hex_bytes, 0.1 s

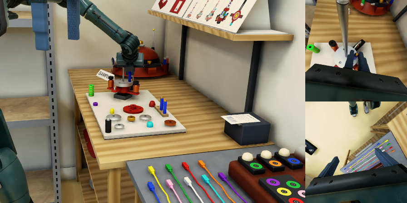R -159 97 614, 0 100 0, 20 0 98, 110. L -85 376 1505, -3 71 71, 100 0 5, 15. Base. Camera 1273, 1 32 95, 100 -4 0

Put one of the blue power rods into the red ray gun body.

800800800800800800000800800800800800800C29800800800
